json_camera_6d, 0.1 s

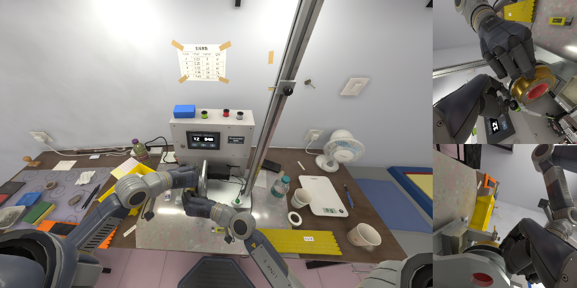R -102 200 576, -37 -35 86, -93 15 -34, 0, tips 21 44 80, 18 42 122, 6 43 75, -10 40 66, -22 39 59. L -99 113 581, 5 -19 98, -99 -12 2, 0, tips 6 -36 125, 24 -56 125, 6 -45 70, -10 -42 62, -21 -40 56. Base. Head 3 46. Camera 1504, 0 -70 -71
{"right": {"position": [-0.102, 0.200, 0.576], "rotation": [0.006, 0.925, 0.379, -0.927, 0.147, -0.344], "gripper": 0.000, "thumb": [0.021, 0.044, 0.080], "index": [0.018, 0.042, 0.122], "middle": [0.006, 0.043, 0.075], "ring": [-0.010, 0.040, 0.066], "little": [-0.022, 0.039, 0.059]}, "left": {"position": [-0.099, 0.113, 0.581], "rotation": [-0.117, 0.975, 0.190, -0.992, -0.124, 0.024], "gripper": 0.000, "thumb": [0.006, -0.036, 0.125], "index": [0.024, -0.056, 0.125], "middle": [0.006, -0.045, 0.070], "ring": [-0.010, -0.042, 0.062], "little": [-0.021, -0.040, 0.056]}, "base": [0.000, 0.000, 0.000], "head": [0.050, 0.799]}

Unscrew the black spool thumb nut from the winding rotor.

{"right": {"position": [-0.097, 0.192, 0.589], "rotation": [0.003, 0.922, 0.388, -0.935, 0.140, -0.326], "gripper": 0.000, "thumb": [0.021, 0.044, 0.080], "index": [0.020, 0.035, 0.119], "middle": [0.006, 0.043, 0.075], "ring": [-0.010, 0.040, 0.067], "little": [-0.022, 0.039, 0.059]}, "left": {"position": [-0.099, 0.112, 0.584], "rotation": [-0.118, 0.975, 0.187, -0.992, -0.124, 0.025], "gripper": 0.000, "thumb": [0.015, -0.044, 0.123], "index": [0.021, -0.048, 0.122], "middle": [0.006, -0.045, 0.070], "ring": [-0.010, -0.042, 0.062], "little": [-0.021, -0.041, 0.056]}, "base": [0.000, 0.000, 0.000], "head": [0.052, 0.799]}
